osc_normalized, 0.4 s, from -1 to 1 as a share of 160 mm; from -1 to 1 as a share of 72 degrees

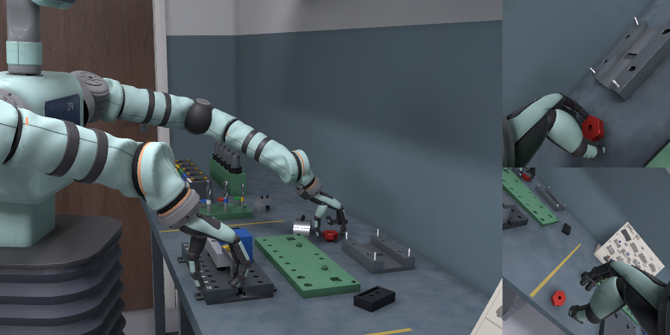R 427 -325 155, 0 0 -100, 97 26 0, 36, tips 13 15 105, 20 63 106, 5 64 105. L 641 331 23, 0 0 -100, -95 -30 0, 32, tips 13 -9 105, 13 -70 105, 6 -37 63. Base. Camera 532 -1171 500, -6 98 -20, 100 6 -1

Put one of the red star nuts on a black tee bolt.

[0.000, 0.000, 0.000, 0.000, 0.000, 0.000, 0.11, 0.000, 0.000, 0.000, 0.000, 0.000, 0.000, 0.000, 0.000, 0.000, -0.005, -0.002, 0.004, 0.000, 0.001, 0.007, 0.32, 0.000, -0.032, 0.003, 0.000, 0.029, 0.001, 0.000, 0.000, 0.000, 0.000, 0.000, 0.000]
